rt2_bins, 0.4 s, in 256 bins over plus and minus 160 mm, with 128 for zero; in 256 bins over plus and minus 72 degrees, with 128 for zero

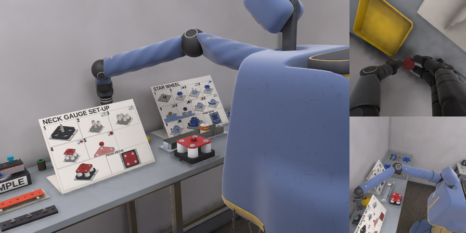R 957 146 63, 10 -7 -99, -50 86 -11, 24, tips 0 -24 176, 15 22 178, -15 23 178. Base. Camera -525 840 629, 77 -57 -29, -61 -79 -6

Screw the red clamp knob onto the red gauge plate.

0 111 121 199 126 125 147 240 128 130 127 128 126 127 128 125 127 128 128 128
